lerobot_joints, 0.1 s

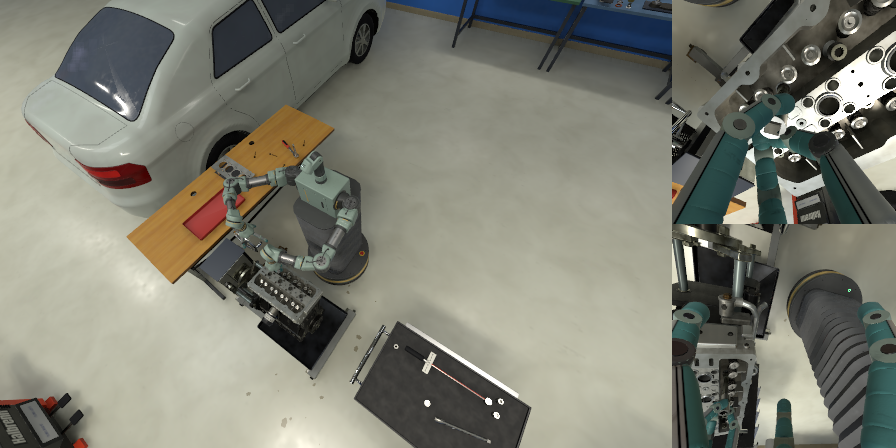R joints 97 46 -85 102 146 -121 -66, 465 -229 1024, -12 8 -99, -96 25 14, 142, tips 0 -82 146, 71 41 147, -71 41 147. L joints 85 12 -79 85 117 -115 9, 546 -5 960, 10 -6 -99, 20 98 -4, 24, tips 0 -10 138, 22 15 146, 13 -17 141. Torso joints 361. Base. Camera 748 730 2515, -36 -34 -87, -57 82 -9
{"right_j1.pos": 96.5, "right_j2.pos": 46.4, "right_j3.pos": -85.3, "right_j4.pos": 102.4, "right_j5.pos": 146.4, "right_j6.pos": -121.0, "right_j7.pos": -65.7, "right_grip.pos": 100, "right_thumb_x.pos": 0.0, "right_thumb_y.pos": -82.4, "right_thumb_z.pos": 146.3, "right_index_x.pos": 71.1, "right_index_y.pos": 40.9, "right_index_z.pos": 147.1, "right_middle_x.pos": -71.2, "right_middle_y.pos": 41.2, "right_middle_z.pos": 147.0, "left_j1.pos": 84.8, "left_j2.pos": 11.8, "left_j3.pos": -79.3, "left_j4.pos": 84.9, "left_j5.pos": 117.2, "left_j6.pos": -115.2, "left_j7.pos": 8.6, "left_grip.pos": 17, "left_thumb_x.pos": 0.0, "left_thumb_y.pos": -10.4, "left_thumb_z.pos": 138.0, "left_index_x.pos": 22.3, "left_index_y.pos": 15.2, "left_index_z.pos": 146.5, "left_middle_x.pos": 13.5, "left_middle_y.pos": -17.4, "left_middle_z.pos": 140.7, "t1.pos": 360.6, "forward.pos": 0.0, "left.pos": 0.0, "turn_left.pos": 0.0}

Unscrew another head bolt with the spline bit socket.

{"right_j1.pos": 96.5, "right_j2.pos": 46.4, "right_j3.pos": -85.3, "right_j4.pos": 102.4, "right_j5.pos": 146.4, "right_j6.pos": -121.0, "right_j7.pos": -65.7, "right_grip.pos": 100, "right_thumb_x.pos": 0.0, "right_thumb_y.pos": -82.4, "right_thumb_z.pos": 146.5, "right_index_x.pos": 70.3, "right_index_y.pos": 40.5, "right_index_z.pos": 147.1, "right_middle_x.pos": -71.2, "right_middle_y.pos": 41.2, "right_middle_z.pos": 147.0, "left_j1.pos": 84.8, "left_j2.pos": 11.8, "left_j3.pos": -79.3, "left_j4.pos": 84.9, "left_j5.pos": 117.3, "left_j6.pos": -115.2, "left_j7.pos": 8.7, "left_grip.pos": 21, "left_thumb_x.pos": 0.0, "left_thumb_y.pos": 26.4, "left_thumb_z.pos": 147.5, "left_index_x.pos": 24.5, "left_index_y.pos": -7.9, "left_index_z.pos": 146.4, "left_middle_x.pos": -19.7, "left_middle_y.pos": -17.3, "left_middle_z.pos": 146.5, "t1.pos": 360.6, "forward.pos": -0.1, "left.pos": 0.0, "turn_left.pos": 0.0}
